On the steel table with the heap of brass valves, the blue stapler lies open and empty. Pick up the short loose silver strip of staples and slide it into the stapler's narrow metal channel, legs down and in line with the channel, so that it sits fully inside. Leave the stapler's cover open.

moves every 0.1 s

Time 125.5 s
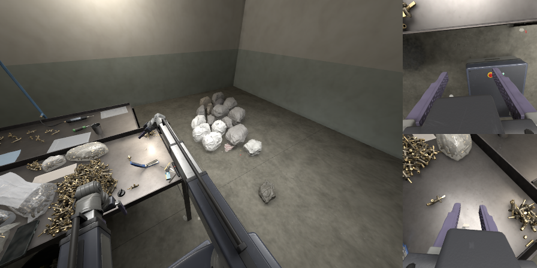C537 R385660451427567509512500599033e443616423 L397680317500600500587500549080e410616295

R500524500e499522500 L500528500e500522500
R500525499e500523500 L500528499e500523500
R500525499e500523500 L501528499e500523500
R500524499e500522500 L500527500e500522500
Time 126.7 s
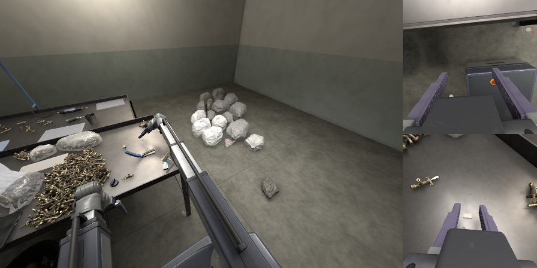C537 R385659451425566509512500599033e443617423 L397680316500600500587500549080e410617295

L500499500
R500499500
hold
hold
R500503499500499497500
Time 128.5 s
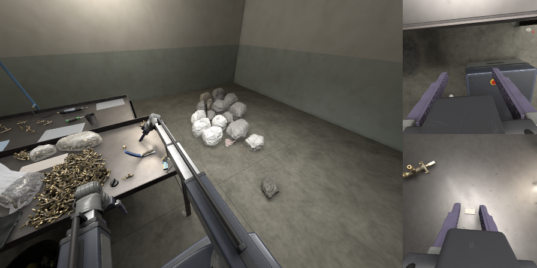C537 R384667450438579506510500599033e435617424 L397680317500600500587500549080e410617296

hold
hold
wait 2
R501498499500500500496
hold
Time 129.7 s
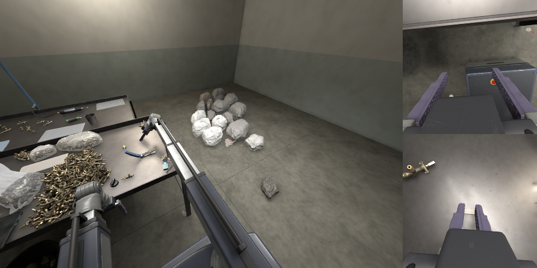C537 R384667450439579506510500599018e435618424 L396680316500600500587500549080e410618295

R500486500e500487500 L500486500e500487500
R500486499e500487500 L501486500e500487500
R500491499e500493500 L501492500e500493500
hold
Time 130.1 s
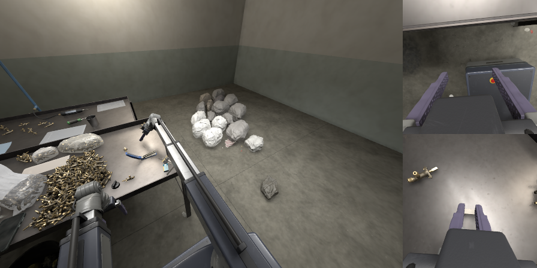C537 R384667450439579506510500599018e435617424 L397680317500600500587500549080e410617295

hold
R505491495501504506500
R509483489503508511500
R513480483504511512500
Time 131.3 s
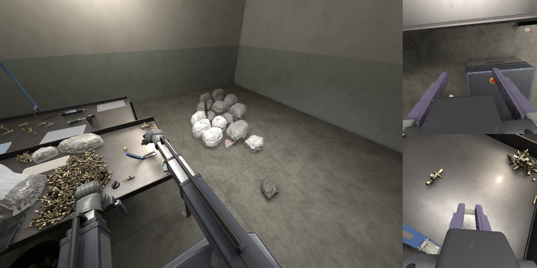C537 R399659430442566548558492581018e449617381 L397680317500600500587500549080e410617296

R514499479501515498500
R515499480501516498500
R514500480501516498500
R514505480498515496500
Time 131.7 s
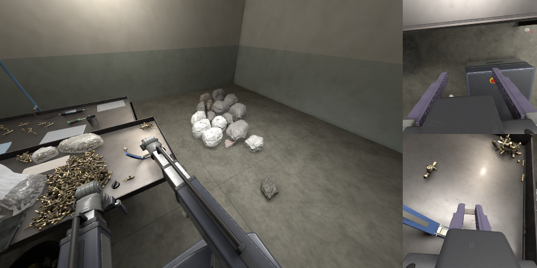C537 R405659421456567560575489566018e448617365 L397680317500600500587500549080e410617296

R514510480496515494500
R512511483495514493500
R510509486495512495500
R507507491496509497500
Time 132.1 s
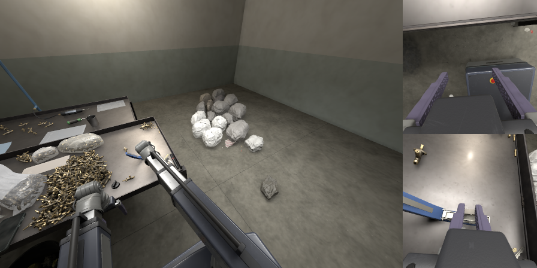C537 R410663414474574562585487551018e444617357 L397680317500600500587500549080e410617296

R505504494497505498500
R502502497
hold
R500499500500500500500
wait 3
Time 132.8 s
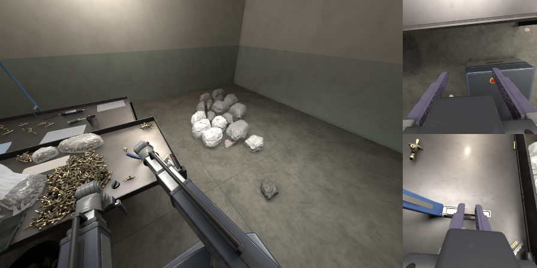C537 R410664413476575562586487549018e442617356 L397680317500600500587500549080e410617296

R500500500500501499500
R500501500499501499500
R500502500499501499500
R501502501499500499500
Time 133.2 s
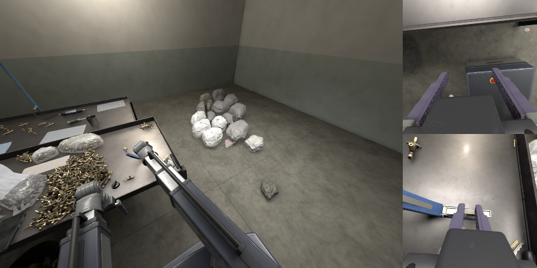C537 R410665413478576561586486548018e441617357 L397680317500600500587500549080e410617296

R501502500499500499500
R501502500498500499500
hold
hold
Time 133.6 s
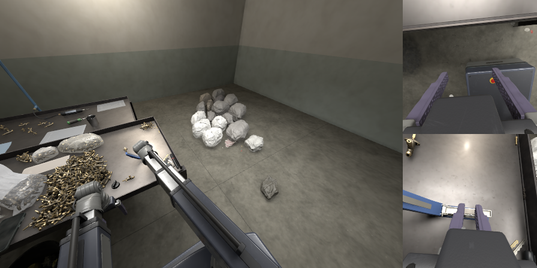C537 R410666413479578559586486549018e441617358 L397680317500600500587500549080e410617296

hold
R502499501
R503500501
R504500502
R504499502
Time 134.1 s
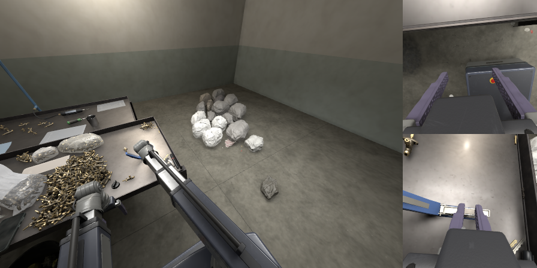C537 R411666414479578559586486549018e442617358 L397680317500600500587500549080e410617296

R503499501500501500500
R502500501
R500500500499500500500
R500500500
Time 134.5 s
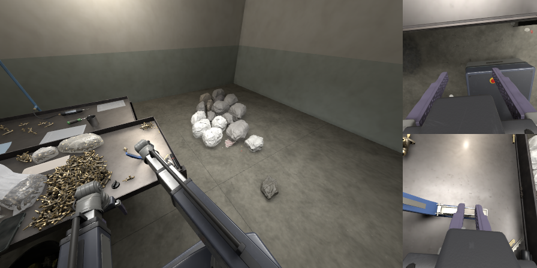C537 R412666414480578559586486548018e442617359 L397680317500600500587500549080e410617296

hold
hold
R500499500500500500510
R500499500500500500508
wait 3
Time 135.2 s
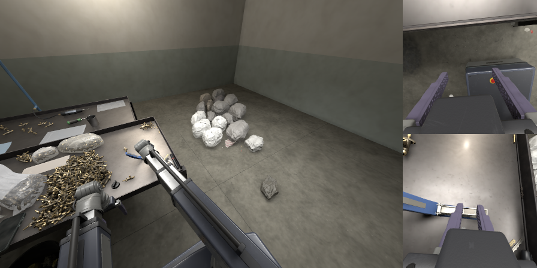C537 R412666414479578559586486548026e442617359 L397680317500600500587500549080e410617296

hold
hold
hold
R501494500503499502524
R501488499507499504500
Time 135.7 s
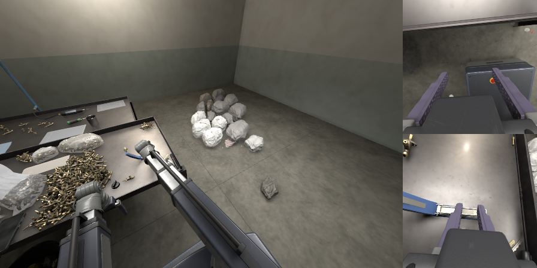C537 R412665414477576561586486549026e443617358 L397680317500600500587500549080e410617296

R502481497511499506500
R502477495513498507500
R503476491513498507500
R504476489512498507500
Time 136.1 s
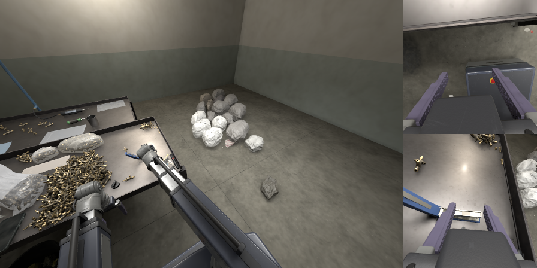C537 R413656411469562572586486548050e449617349 L397680317500600500587500549080e410617296

R504479489510498506500
R503484492507499504500
R501491496504499502500
hold
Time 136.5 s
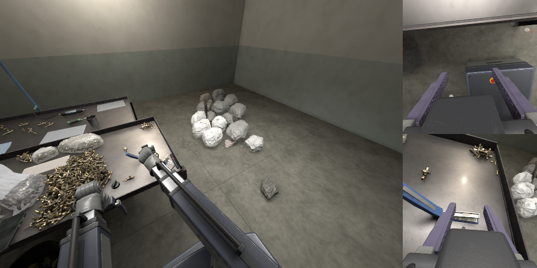C537 R414651408465553577586486549050e454617342 L397680317500600500587500549080e410617296

hold
hold
hold
hold
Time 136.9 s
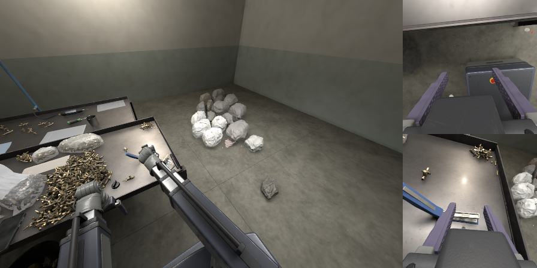C537 R414651409465553577586486549050e454617343 L397680317500600500587500549080e410617296

hold
hold
hold
hold
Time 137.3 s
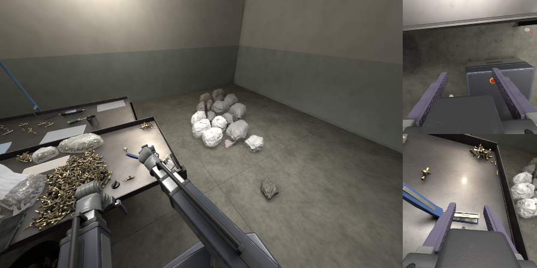C537 R414651409465553577586486549050e454617343 L397680317500600500587500549080e410617296

done
